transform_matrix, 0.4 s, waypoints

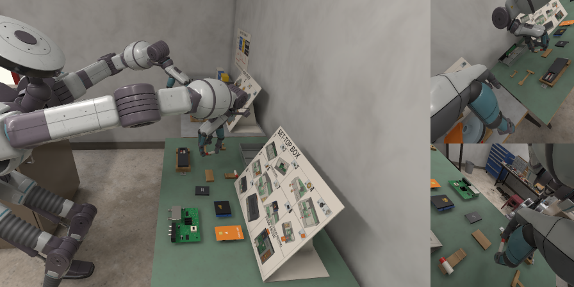R 785 65 91, 1 -2 -100, -89 -45 0, 24, tips 21 27 154, 22 89 155, 8 55 85. L 624 380 202, 0 0 -100, -97 26 0, 68, tips 21 2 153, 21 -118 154, 9 -54 92. Camera 765 -861 655, 4 87 -49, 100 -1 5
right matrix: 0.448 -0.894 0.009 0.785 -0.894 -0.448 -0.023 0.065 0.024 0.003 -1.000 0.091; gripper: 0.024; thumb: 0.021 0.027 0.154; index: 0.022 0.089 0.155; middle: 0.008 0.055 0.085
left matrix: -0.259 -0.966 0.004 0.624 -0.966 0.259 -0.003 0.380 0.001 -0.005 -1.000 0.202; gripper: 0.068; thumb: 0.021 0.002 0.153; index: 0.021 -0.118 0.154; middle: 0.009 -0.054 0.092

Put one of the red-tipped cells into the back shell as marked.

right matrix: -0.130 -0.992 -0.003 0.753 -0.991 0.130 -0.024 0.088 0.024 0.000 -1.000 0.090; gripper: 0.009; thumb: 0.021 0.030 0.153; index: 0.022 0.086 0.154
left matrix: -0.260 -0.966 0.004 0.624 -0.966 0.260 -0.002 0.379 0.001 -0.005 -1.000 0.203
